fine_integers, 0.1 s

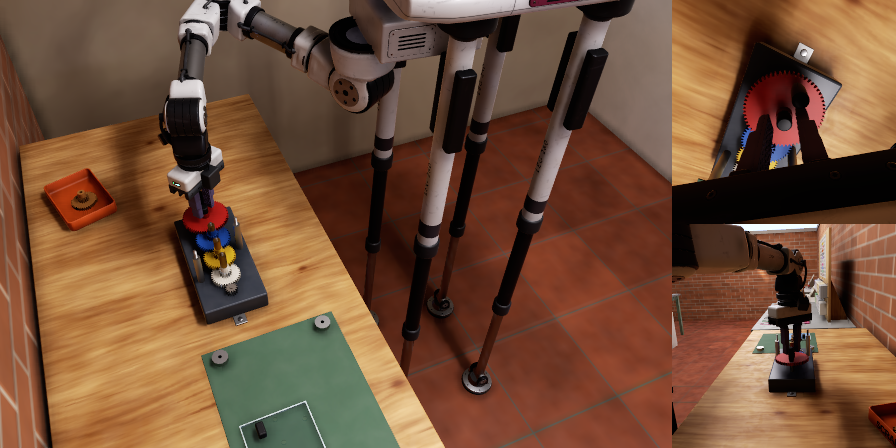R 597 87 958, 1 0 -100, -71 -70 -1, 26. Base. Camera 592 1016 1850, -20 -66 -73, -96 28 1
59693,8716,95799,-28962,12055,-109,2586,0,0,0

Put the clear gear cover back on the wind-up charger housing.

59693,8717,96299,-28967,12055,-107,2586,4,-1,-1
